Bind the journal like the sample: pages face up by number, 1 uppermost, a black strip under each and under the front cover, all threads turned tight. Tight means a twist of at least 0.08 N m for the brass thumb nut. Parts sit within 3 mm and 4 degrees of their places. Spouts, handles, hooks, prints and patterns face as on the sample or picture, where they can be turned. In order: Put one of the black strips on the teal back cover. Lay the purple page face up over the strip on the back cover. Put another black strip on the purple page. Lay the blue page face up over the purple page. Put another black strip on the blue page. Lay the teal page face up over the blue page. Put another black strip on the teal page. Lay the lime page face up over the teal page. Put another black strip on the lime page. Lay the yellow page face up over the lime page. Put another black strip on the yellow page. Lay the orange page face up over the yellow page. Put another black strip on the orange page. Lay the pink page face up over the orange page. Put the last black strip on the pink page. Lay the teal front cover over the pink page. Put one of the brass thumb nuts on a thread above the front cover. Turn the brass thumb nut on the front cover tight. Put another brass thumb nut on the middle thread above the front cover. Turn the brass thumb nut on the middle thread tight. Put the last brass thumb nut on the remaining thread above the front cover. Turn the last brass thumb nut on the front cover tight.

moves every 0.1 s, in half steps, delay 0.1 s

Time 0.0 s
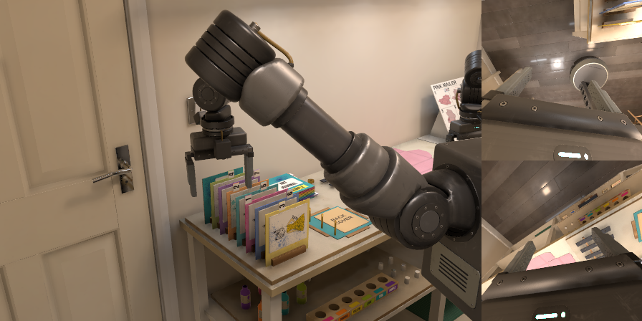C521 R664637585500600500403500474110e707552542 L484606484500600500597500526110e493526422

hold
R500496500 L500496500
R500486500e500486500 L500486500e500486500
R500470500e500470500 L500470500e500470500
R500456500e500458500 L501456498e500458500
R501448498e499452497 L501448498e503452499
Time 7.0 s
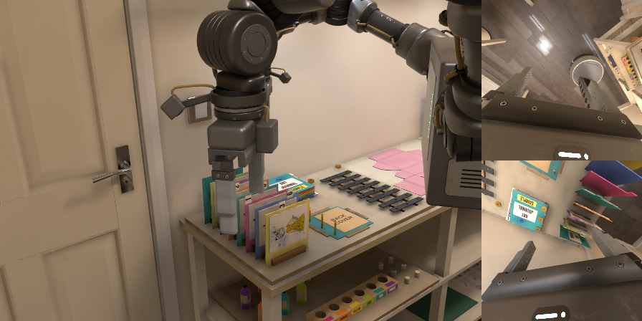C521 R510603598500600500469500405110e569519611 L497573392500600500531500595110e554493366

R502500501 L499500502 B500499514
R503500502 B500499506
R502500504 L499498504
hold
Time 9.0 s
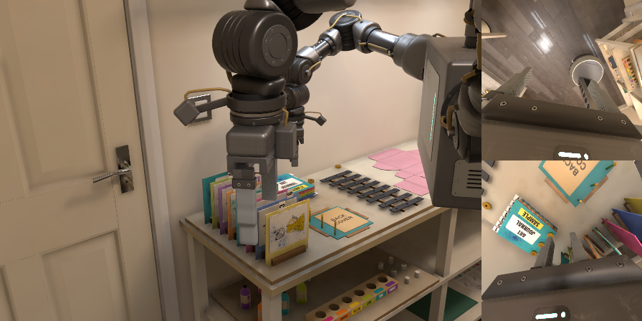C521 R539640603500600500503500400031e583542632 L501573387500600500526500596110e559493364

R608542522500480500500e593546541
R610538519500480500500e597544534
R611536517500480500500e605542530
R615534515500480500500e608534522
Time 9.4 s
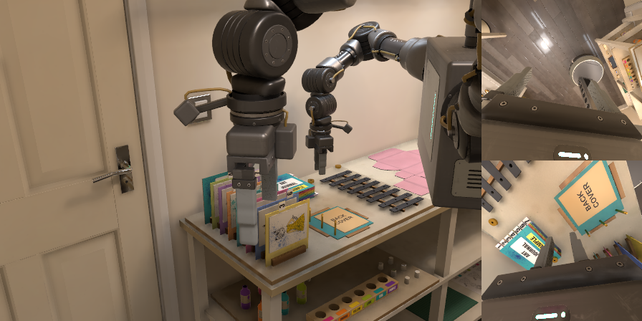C521 R561649607500600500518500402031e602552641 L501573387500600500526500596110e559493363

R616530510500480500500e613534515 Le500502500
R614526507500480500500e616532506
R615528505500480500500
R615530500500480500500
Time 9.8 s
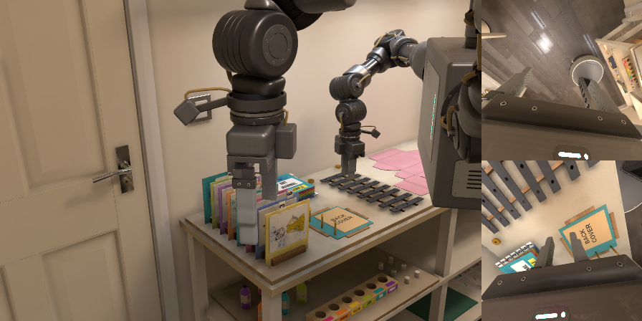C521 R584656610499600500532500405031e626559645 L501573387500600500526500596110e559493364

R613530497500482500500
R613534489501482498500
R611536485501480498500e595494477
R603540483500480500500e575476478
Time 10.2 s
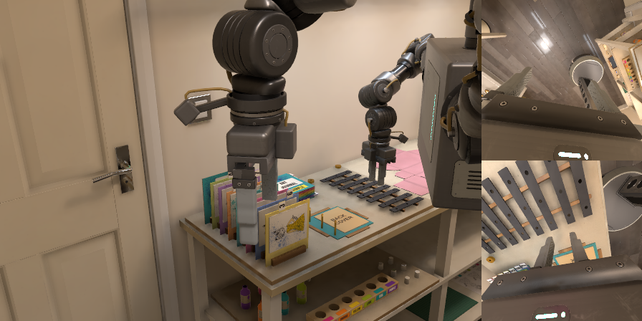C521 R608662609500600500545500411031e651563642 L501573387500600500526500596110e559493364

R594542486500484500500e555472479
R572540490500488500500e526478493
R549538492500490500500e500490500
R525528495e489498505
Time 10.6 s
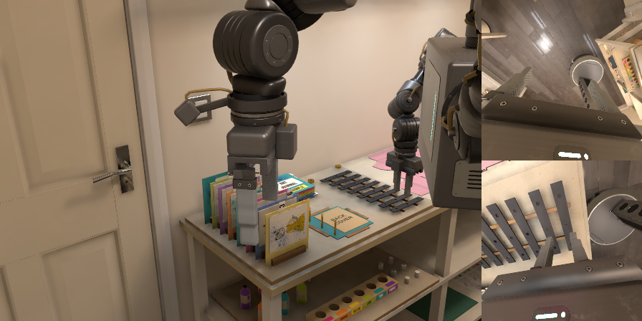C521 R627671606500600501555500417031e662558638 L501573387500600500526500596110e559493363

R508518498
R500508500
hold
R501500498
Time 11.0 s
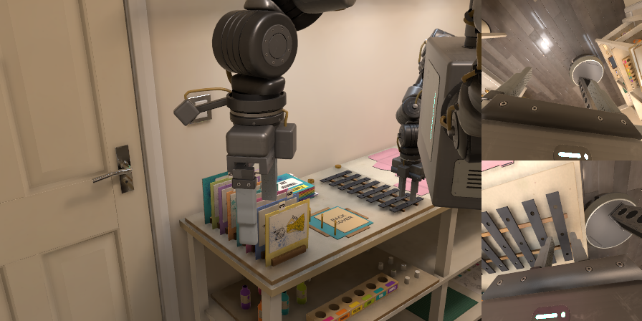C521 R630675606500600501557500418031e660558639 L501573387500600500526500596110e559493363

hold
hold
R500504500
R500512500
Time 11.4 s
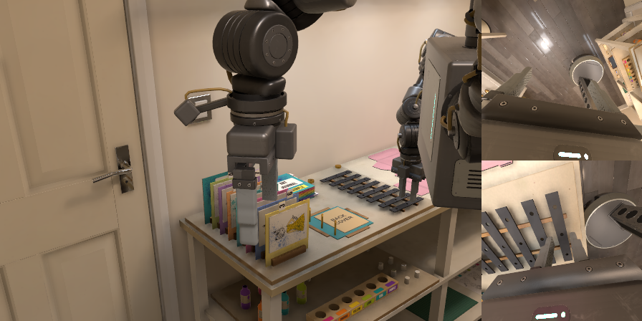C521 R631675606500600500557500418031e660558639 L501573387500600500526500596110e559493363

R500520500
R500526500
R503522499
R503514499
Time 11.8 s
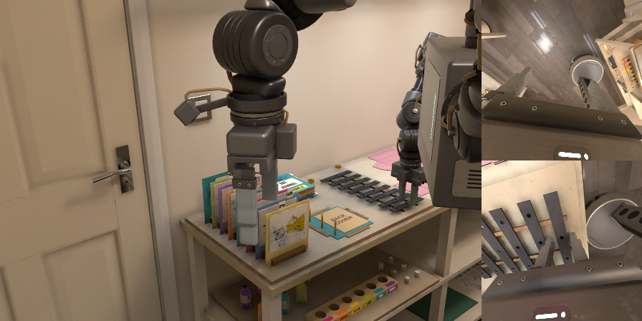C521 R631680605500600500557500418031e657561640 L501573387500600500526500596110e559493363

hold
hold
hold
R498500499498500499469
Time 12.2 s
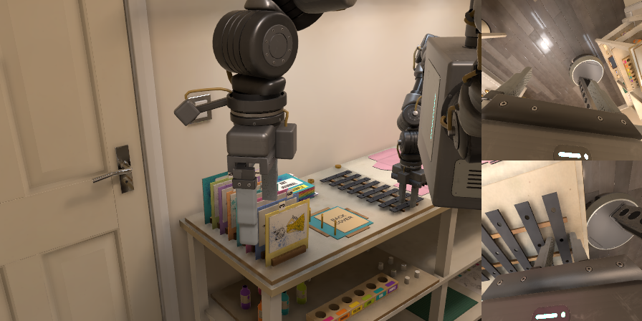C521 R631681605500600500557500418031e655562640 L501573387500600500526500596110e559493363

hold
hold
hold
hold
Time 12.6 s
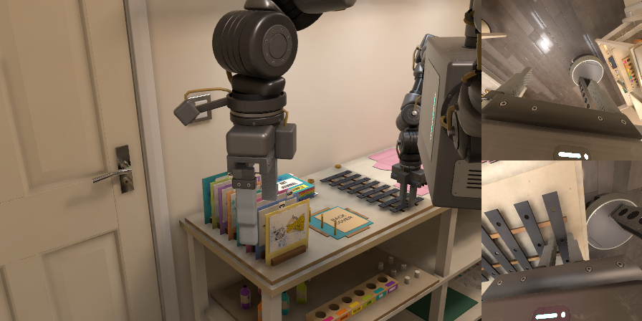C521 R631681605500600500557499418021e655562640 L501573387500600500526500596110e559493363

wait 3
R500492500
R498480499
R491468496500494500500
R480462491500486500500
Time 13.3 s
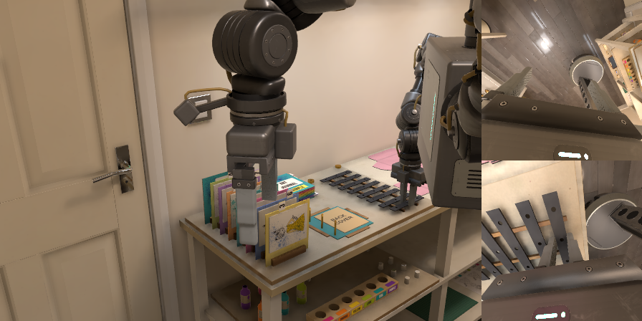C521 R631679605500600500557499418021e656561640 L501573387500600500526500596110e559493363

R461464483501474498500
R447472479502466497500
R436476476502460497500
R435478475502460497500
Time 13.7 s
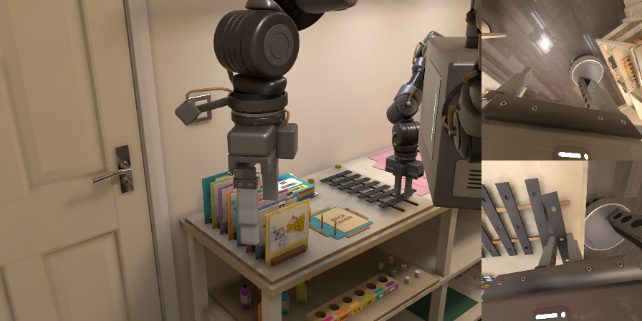C521 R624672602501600500570500428021e654561641 L501573387500600500526500596110e559493363

R435480475502460497500
R435482475502460497500
R436484474502460497500
R436488474504458498500
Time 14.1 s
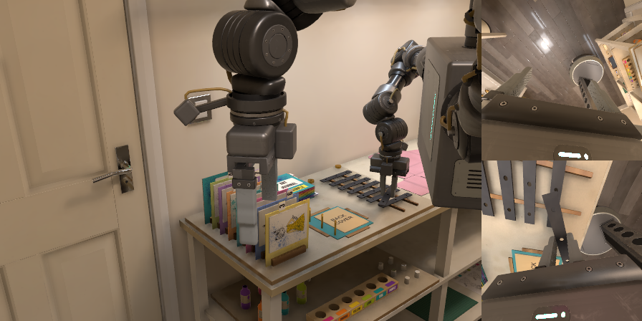C521 R610668597503600502587499451021e635568644 L501573387500600500526500596110e559493363

R435494475504458498500
R435500475502460497500
R435502475501460498500e395508477
R436504474501460498500e393494476
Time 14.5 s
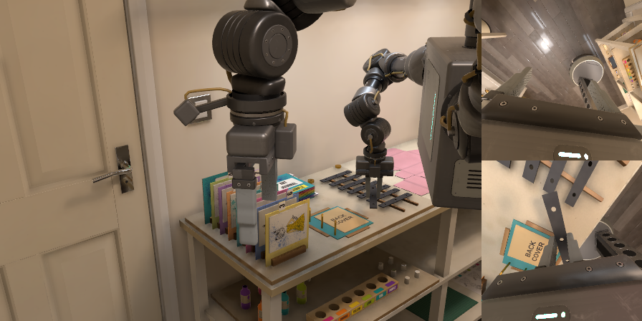C521 R597666592503600505598498479021e612574642 L501573387500600500526500596110e559493363

R436502474501460498500e396488469
R436502474502460497500
R435502475502458497500e415494465
R435502475502458497500e415484462
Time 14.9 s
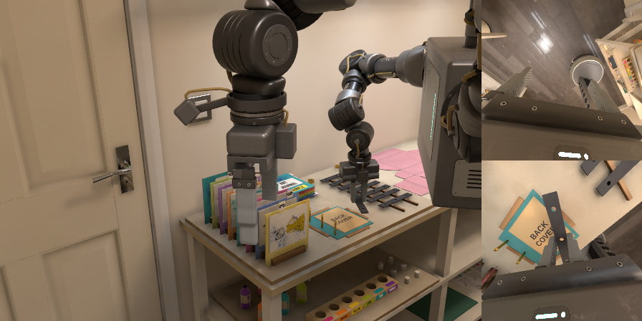C521 R583667587503600507600496507021e591573636 L501573387500600500526500596110e559493363

R435502475501460498500e426484463
R436502474501460498500e436492462
R439502476501462498500e447496464
R442502478501464498500
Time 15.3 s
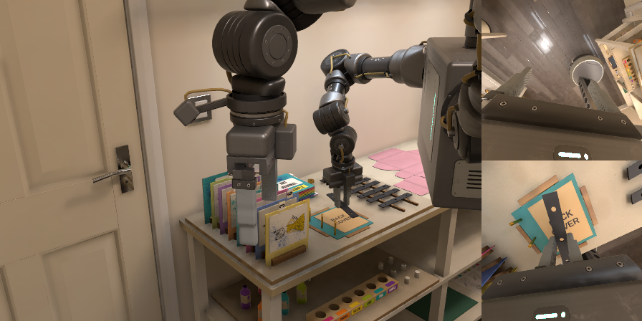C521 R570667582503600509593494536021e575570628 L501573387500600500526500596110e559493363

R453502480501472498500
R467500485501480498500
R483500493500488500500
hold
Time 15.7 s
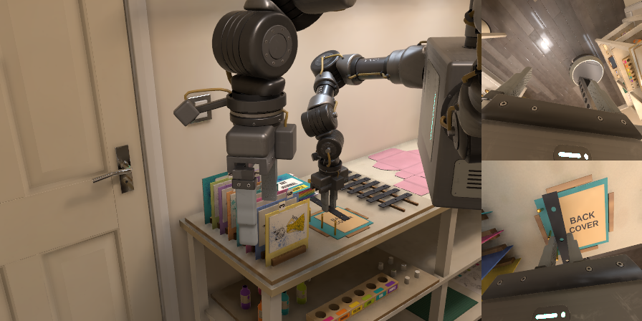C521 R560668577503599511583492555021e567570622 L501573387500600500526500596110e559493363

R499500502
hold
R500500500
hold
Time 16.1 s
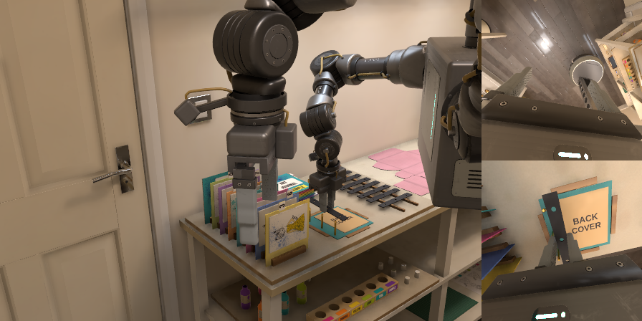C521 R559668577502599511582492557021e567570622 L501573387500600500526500596110e559493363

hold
hold
hold
R503500499
hold
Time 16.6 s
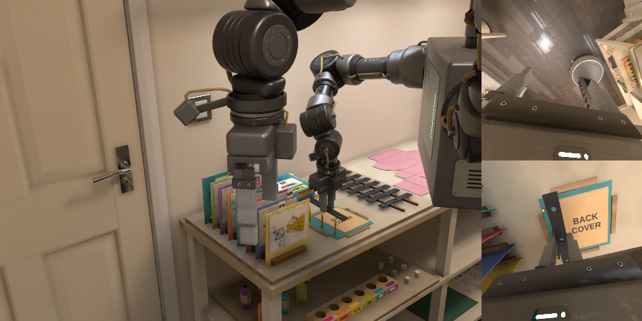C521 R559668577502599511582492557021e567570622 L501573387500600500526500596110e559493363

hold
hold
R493500496
R486500493
R481500489503500499500
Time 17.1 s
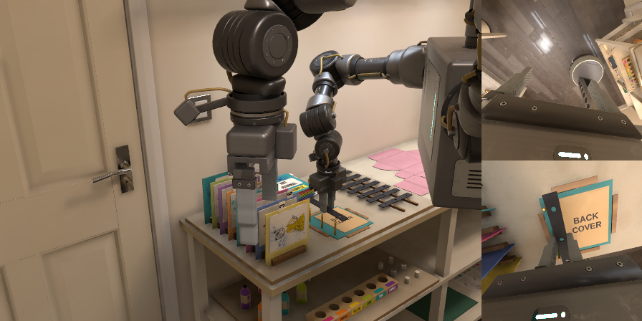C521 R558668577502599511582492557021e567570622 L501573387500600500526500596110e559493363

R480500487
R485500490
R492502497
R499506502
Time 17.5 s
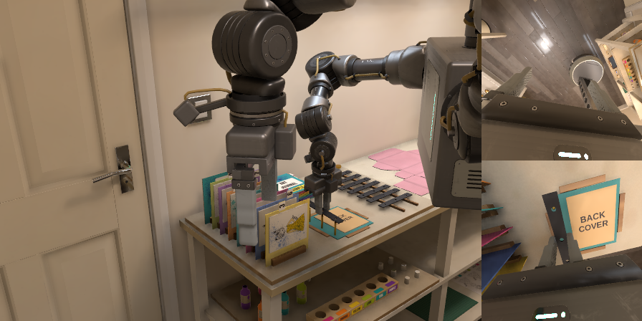C521 R555668575502599512582491557021e563570619 L501573387500600500526500596110e559493363

R502510501
R502514501
R500520500499500502500
R500528500494500501500
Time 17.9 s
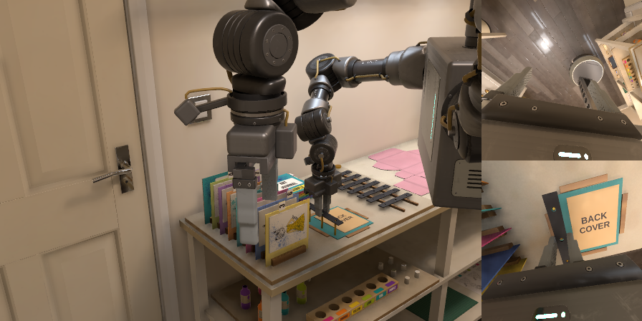C521 R555670575502599512582491557021e563572618 L501573387500600500526500596110e559493363

R500536500491500503500
R500542500486500503500
R502544501486500503500
R502534501489500502500
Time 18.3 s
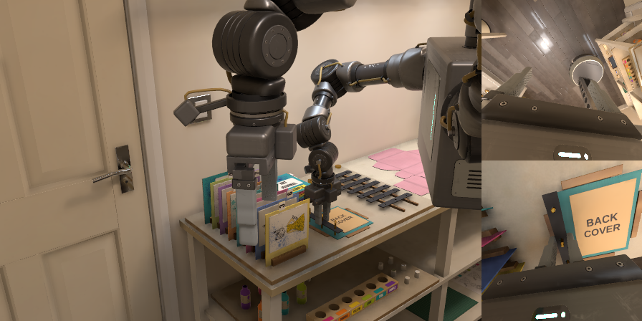C521 R555678575501600505582497557021e568577621 L501573387500600500526500596110e559493363

R500520500
R500508500497500501500
hold
R500500500
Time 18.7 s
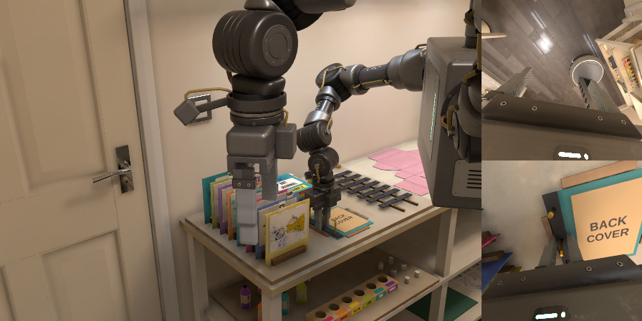C521 R555682575500600501582499557021e572580624 L501573387500600500526500596110e559493363

hold
R500500500500500500510
R500500500500500500507
hold
hold
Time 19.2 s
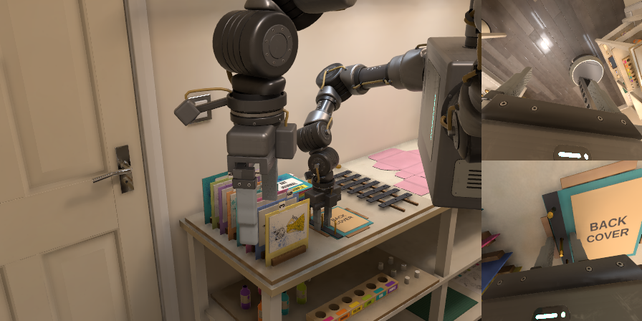C521 R555682575500600501582500557031e572580624 L501573387500600500526500596110e559493363

R500498500
R500488500
R500474500
R498452499500498500500
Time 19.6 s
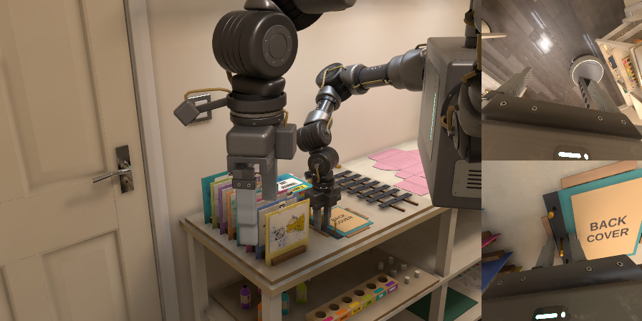C521 R555681575500600501582500557028e572580624 L501573387500600500526500596110e559493363

R496432499500496500500e493450507
R483426500500488500500e488440504
R472428503500478500500e485440497
R457432503500468500500
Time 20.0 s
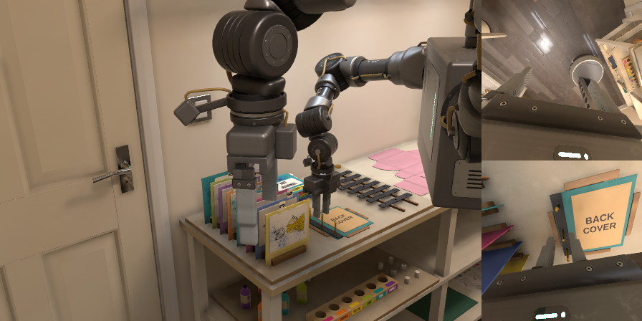C521 R554669575500600501580500560028e571571625 L501573387500600500526500596110e559493363

R449436504501462498500
R443438505501460498500
R442438504500460500500
R442436504500460500500
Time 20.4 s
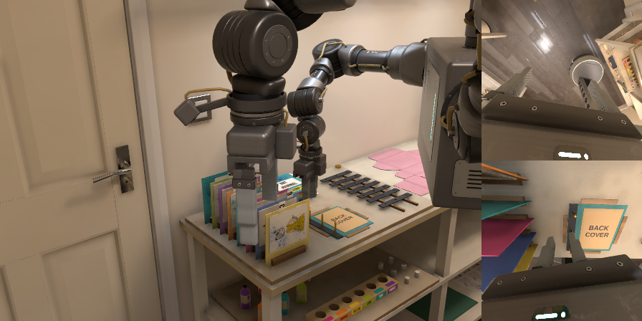C521 R544655576500600501562499578028e568560624 L501573387500600500526500596110e559493363

R445438504500458500500
R445438504500458500500e483436479
R445442504500460500500e482430476
R442448504500460500500e480446472
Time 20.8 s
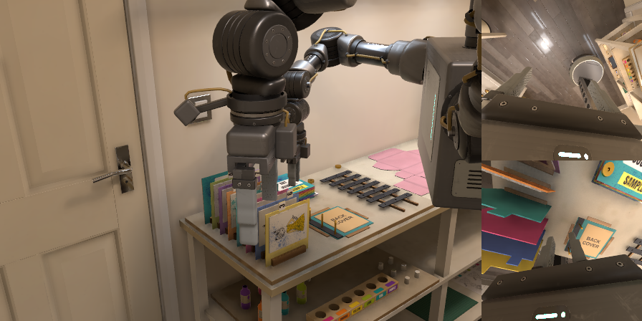C521 R532643577500600500537500593028e565549621 L501573387500600500526500596110e559493363

R442460504500460500500e481466475
R439476505500458500500
R436488505500458500500
R436496505500458500500
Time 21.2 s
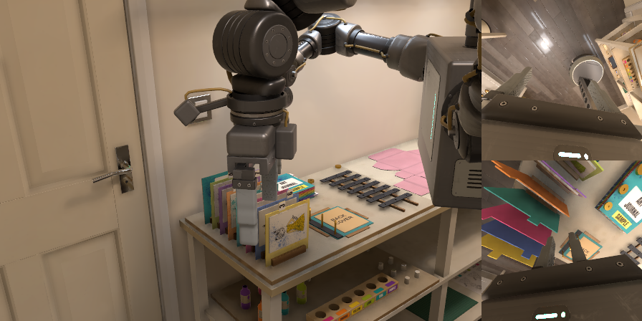C521 R520634577500600500509500600028e561541615 L501573387500600500526500596110e559493363

R436498505500460500500
R436498505500460500500
R436498505500458500500
R436498505500458500500
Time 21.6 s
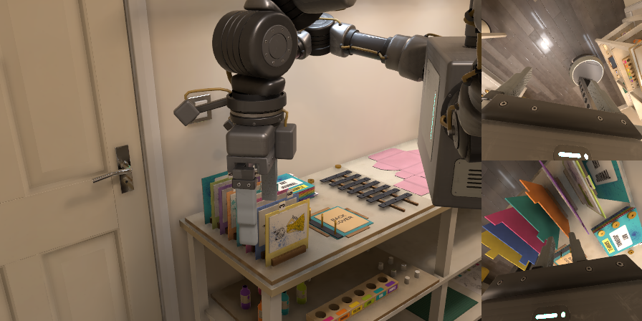C521 R507633578500600500479500598028e554540608 L501573387500600500526500596110e559493363

R436500505501460503500
R443504505501464503500
R452510504500468500500
R464516503500478500500
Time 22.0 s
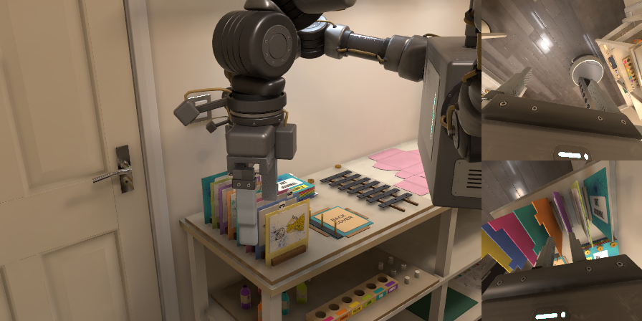C521 R494633579500600500453500588028e548540599 L501573387500600500526500596110e559493363

R479520503500486500500
R492516502
R497510501
hold
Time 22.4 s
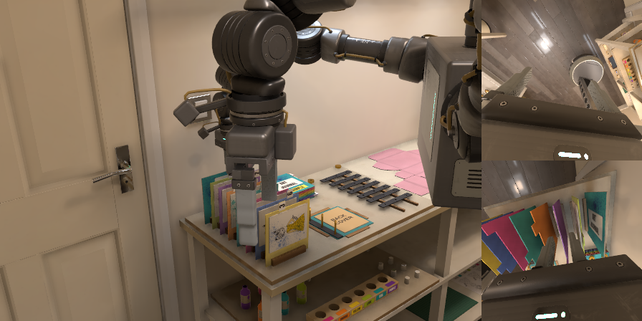C521 R489637580501600500443501582028e544543593 L501573387500600500526500596110e559493363

hold
hold
R500508500
R502520501
